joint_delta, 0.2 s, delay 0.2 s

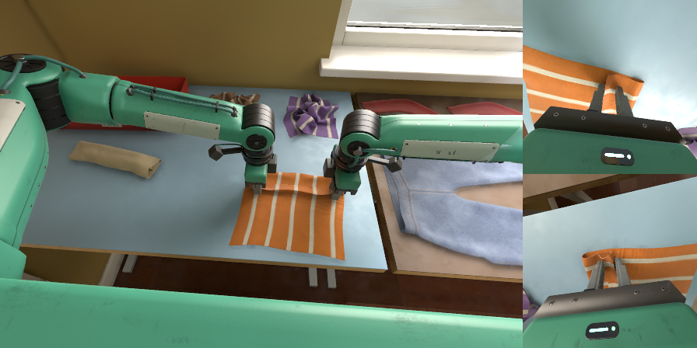R joints 85 42 -105 116 -102 75 -13, 489 -159 15, 1 0 -100, -100 1 -1, 22. L joints 86 24 -105 108 81 -76 -4, 491 40 16, 0 0 -100, 100 0 0, 22. Torso joints 552. Base. Head 4 54. Camera 128 4 573, 58 4 -81, 7 -100 0

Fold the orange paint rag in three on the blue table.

R495509495544483504537499 L495508500545485494539500 B500500500
